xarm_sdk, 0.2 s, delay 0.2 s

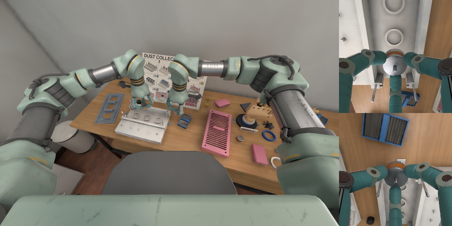R 482 -43 131, 0 0 -100, -71 71 0, 28, tips 0 -21 146, 19 11 146, -19 11 146. L 518 138 130, 0 0 -100, 97 26 0, 28, tips 0 21 145, 20 -11 146, -19 -11 146. Base. Head 0 52. Camera 102 -2 592, 61 0 -79, 0 -100 0
right.set_servo_cartesian([482.4, -42.7, 131.0, -179.9, 0.2, -134.9])
right.set_gripper_position(165)
right.move_thumb(0.0, -20.9, 145.5)
right.move_index(19.4, 10.7, 145.6)
right.move_middle(-19.5, 10.8, 145.6)
left.set_servo_cartesian([518.4, 137.7, 130.4, 179.8, 0.0, 104.8])
left.set_gripper_position(168)
left.move_thumb(0.0, 21.3, 145.4)
left.move_index(19.9, -10.8, 145.7)
left.move_middle(-19.3, -10.9, 145.6)
base.move(0.0, 0.0, 0.0)
head.move(-0.1, 51.9)

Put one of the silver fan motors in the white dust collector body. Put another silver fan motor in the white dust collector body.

right.set_servo_cartesian([482.0, -18.5, 130.6, -179.8, 0.1, -134.9])
right.set_gripper_position(76)
right.move_thumb(0.0, -10.7, 141.1)
right.move_index(5.3, 3.3, 138.7)
right.move_middle(-5.4, 3.4, 138.8)
left.set_servo_cartesian([518.1, 141.4, 101.8, 179.8, 0.1, 104.8])
left.set_gripper_position(78)
left.move_thumb(0.0, 12.1, 141.5)
left.move_index(5.4, -3.3, 138.3)
left.move_middle(-4.6, -4.5, 138.7)
base.move(0.0, 0.2, 0.0)
